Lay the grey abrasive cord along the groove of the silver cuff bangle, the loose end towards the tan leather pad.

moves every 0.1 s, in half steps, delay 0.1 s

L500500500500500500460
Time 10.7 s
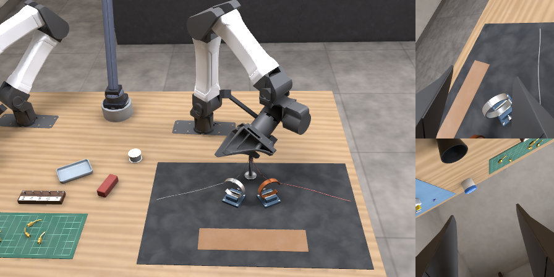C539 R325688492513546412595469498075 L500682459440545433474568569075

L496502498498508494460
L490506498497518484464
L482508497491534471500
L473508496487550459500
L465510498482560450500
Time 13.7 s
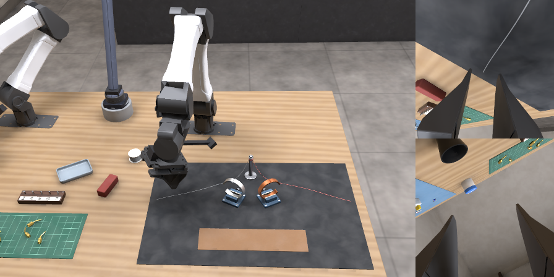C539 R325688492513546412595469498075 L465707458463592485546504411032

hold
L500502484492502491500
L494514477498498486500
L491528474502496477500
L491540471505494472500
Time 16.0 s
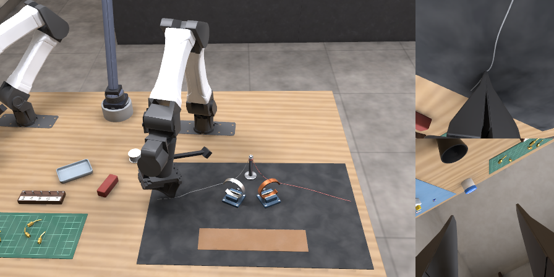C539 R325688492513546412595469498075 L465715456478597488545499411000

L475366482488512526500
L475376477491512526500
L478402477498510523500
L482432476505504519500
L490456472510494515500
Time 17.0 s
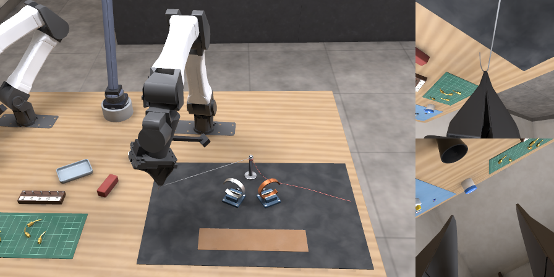C539 R325688492513546412595469498075 L462690440463591480547500412000

L492494475504492507500
hold
hold
L485496489
hold
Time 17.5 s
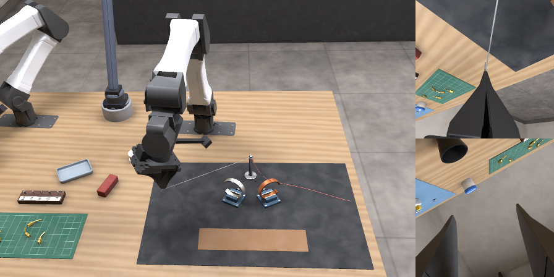C539 R325688492513546412595469498075 L463689438464591481550502414000

hold
L496496480499496508500
L510498468499492508500
L525510440495488507500
L539528410489486509500
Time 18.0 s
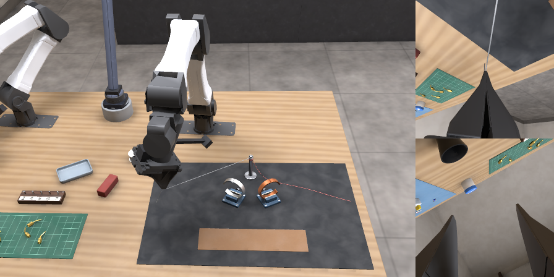C539 R325688492513546412595469498075 L464689437464591480552502415000

L550546398488486507500
L558560394485488507500
L560560400485490507500
L559550409485492507500
L557534418485490507500
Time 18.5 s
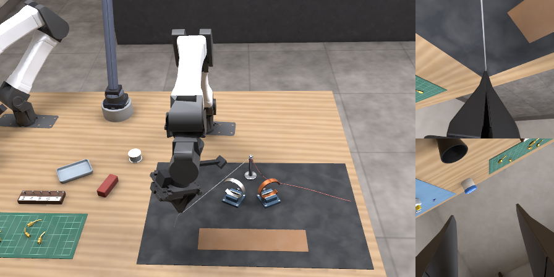C539 R325688492513546412595469498075 L474697425465590476560502420000

L556520424487488506500
L554510439491484508500
L550506453498482510500
L544506466502480512500
L537506472503480513500
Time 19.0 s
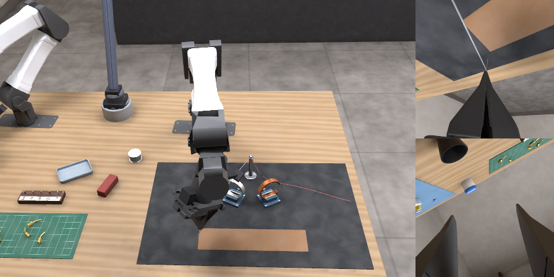C539 R325688492513546412595469498075 L487702416467589469569501427000

L523508481
L510508487503490510500
hold
hold
hold
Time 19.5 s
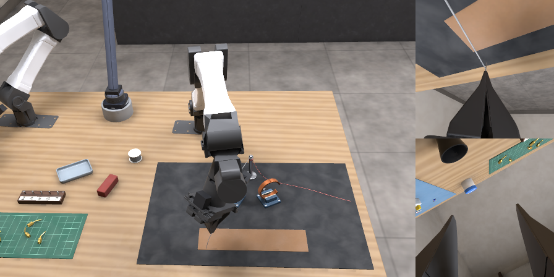C539 R325688492513546412595469498075 L493702414467589468574503433000

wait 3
L494512492502500506500
L493534498502510506500
L495558504501520504500
L498572510501530504500
L503580516498534504500
L507562512494532502500
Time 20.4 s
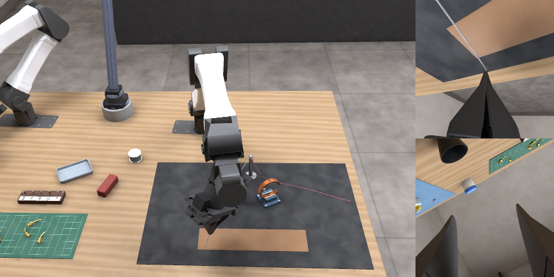C539 R325688492513546412595469498075 L492705415465589470571504429000

L512536508488526502500
L511516501
hold
hold
hold
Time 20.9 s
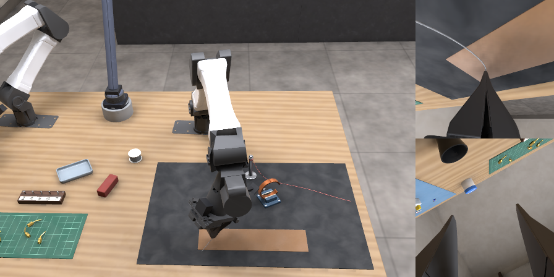C539 R325688492513546412595469498075 L494713418461589475561504421000

L499490490491504502524
L501492492491504502500
hold
hold
L500490494
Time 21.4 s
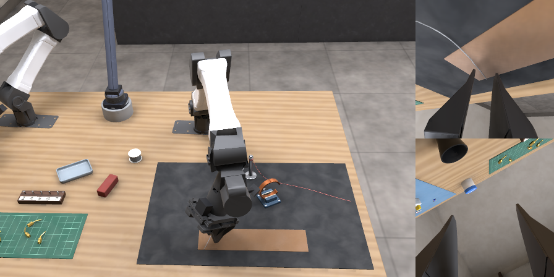C539 R325688492513546412595469498075 L494713418461588474560503420024

L505470496493502498500
L513442500492500494500
L518406506491498489500
L521370516488496486500
L525338526486496483500
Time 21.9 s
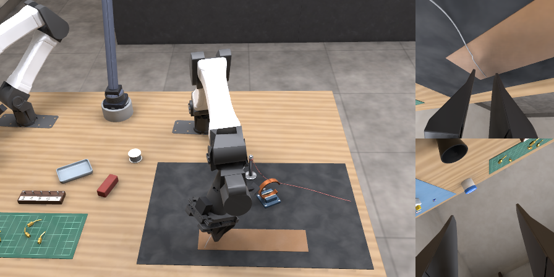C539 R325688492513546412595469498075 L494711419461589475560503420024

L528326542485496482500
L532352572489496483500
L540398607496496483500
L549438634497494481500
L553468651500494479500
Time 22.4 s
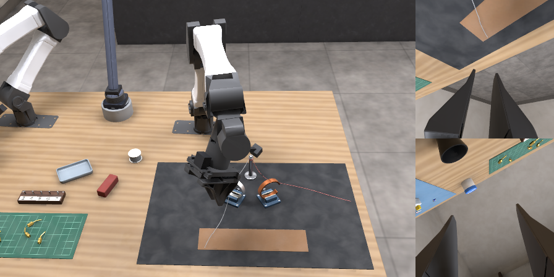C539 R325688492513546412595469498075 L498685425469588463562489422024

L552480652502496480500
L547476643500498482500
L541476620500500484500
L530480598500500487500
L519490570
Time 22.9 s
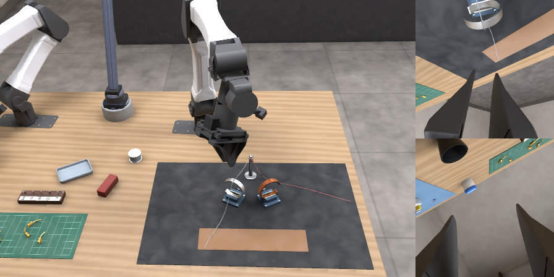C539 R325688492513546412595469498075 L506680450478590462564484425024

L512500545505504493500
hold
hold
hold
hold
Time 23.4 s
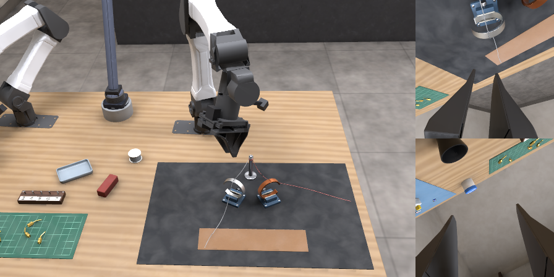C539 R325688492513546412595469498075 L507679455480590462563482424024

hold
hold
hold
hold
hold
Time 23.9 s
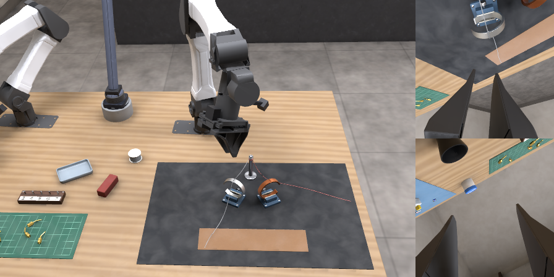C539 R325688492513546412595469498075 L507679455480590462563482424024

hold
hold
hold
hold
hold
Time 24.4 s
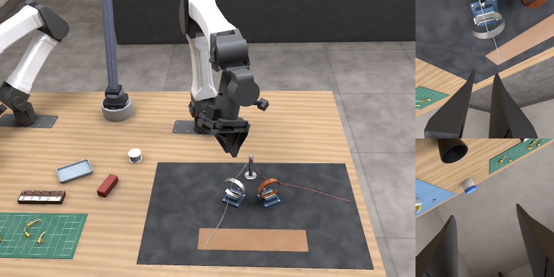C539 R325688492513546412595469498075 L507679455480590462563482424024

done
